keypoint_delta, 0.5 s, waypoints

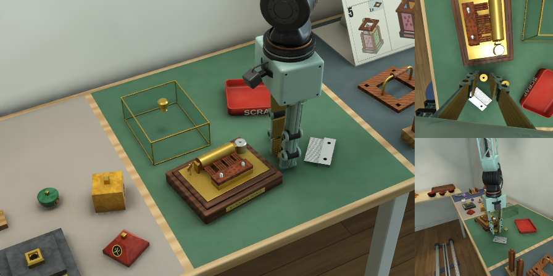R 119 835 917, 0 100 0, -32 0 95, 32. Camera 862, -2 66 75, 100 4 0

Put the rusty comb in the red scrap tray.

R501477500496501498502501500
